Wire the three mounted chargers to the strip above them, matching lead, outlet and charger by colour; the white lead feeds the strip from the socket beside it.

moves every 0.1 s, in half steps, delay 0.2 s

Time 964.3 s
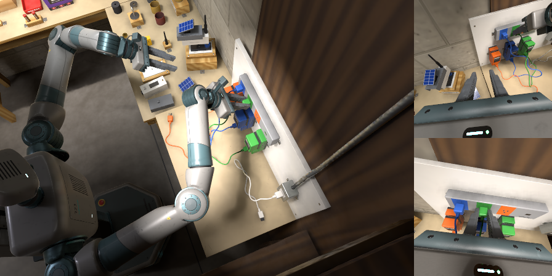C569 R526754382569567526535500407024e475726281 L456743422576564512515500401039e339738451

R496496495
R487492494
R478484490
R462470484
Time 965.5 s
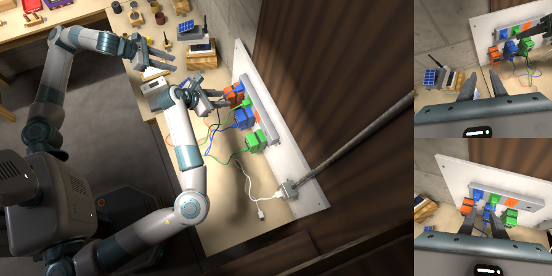C569 R502745383564568536550500413039e475721278 L455743422576564512515500401039e339738451

R383524529499452502500e505518496
R390540519499452502500e511530488
R397556509499452502500e515544481
R405572498501452503500
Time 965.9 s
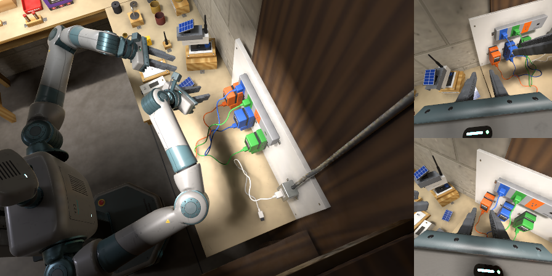C569 R482746391551568552572499430039e475723279 L455743422576564512515500401039e339738451

R412584491501452503500
R417598480499452502500
R422606473499454502500
R424612470499454502500
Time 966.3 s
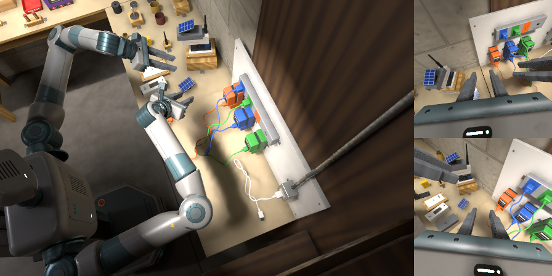C569 R465758392535569564588499453039e478731275 L455743422576564512515500401039e339738451

R424614470499454502500
R427616472499456502500e508586457
R433616478499458502500e501580467
R445614489499468502500e496576478
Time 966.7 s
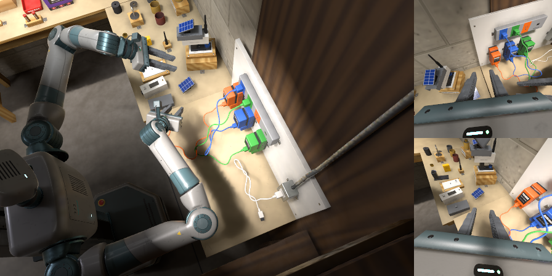C569 R451779387514569571598499481039e481750265 L455743422576564512515500401039e339738451

R457608500500476500500e490572490
R471592507
R482572509500494500500
R489550509
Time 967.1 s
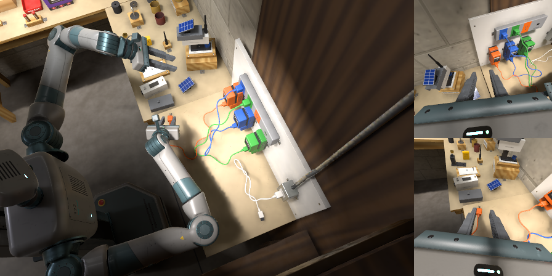C569 R442796386501570572600500498039e481759263 L455743422576564512515500401039e339738451

R494530505
R498514503
R498504499
hold
